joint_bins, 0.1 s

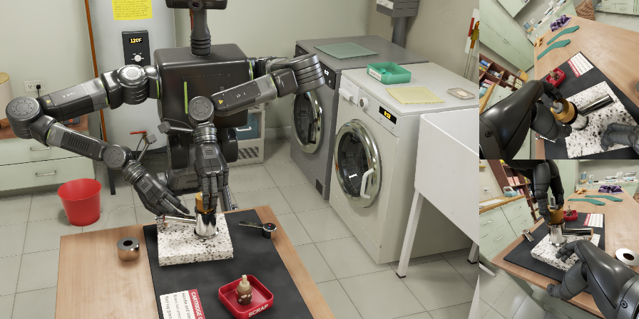R joints 64 77 -87 134 -143 24 -90, 364 -146 58, -3 67 -74, 100 9 4, 59, tips 15 10 124, 24 83 125, 6 84 125, -10 40 66, -21 39 60. L joints 111 3 -104 96 66 -78 102, 476 -94 149, 5 -4 -100, -100 -5 -5, 61, tips 16 -9 125, 24 -84 126, 6 -85 126, -10 -40 66, -21 -40 59. Torso joints 273. Base. Camera 1572 -306 850, -85 24 -47, 27 96 0

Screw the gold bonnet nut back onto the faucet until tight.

131 129 128 130 132 130 126 170 128 128 128 128 128 128 128 128 128 128 128 128 128 128 128 118 118 141 111 128 96 148 162 128 128 128 128 128 128 128 128 128 128 128 128 128 128 128 124 128 128 128
